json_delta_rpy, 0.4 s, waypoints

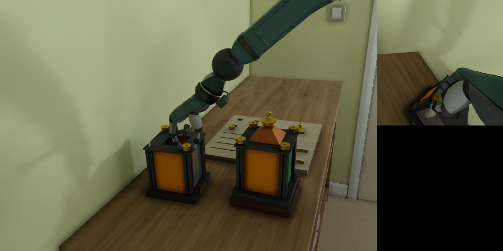R 632 -347 954, -2 -1 -100, 86 -51 -1, 11, tips 15 29 124, 15 65 125, 6 45 70. Base. Camera 910 433 1353, -32 -87 -38, -93 37 -6

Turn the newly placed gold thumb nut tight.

{"arm": {"position": {"x": -0.6, "y": -0.4, "z": 0.5}, "rotation": {"roll": -0.1, "pitch": 0.1, "yaw": -0.1}, "thumb": {"thumb_x": -12.7, "thumb_y": 0.9, "thumb_z": 0.1}, "index": {"index_x": 12.5, "index_y": -1.7, "index_z": 0.1}, "middle": {"middle_x": 0.0, "middle_y": -0.1, "middle_z": -0.8}}}
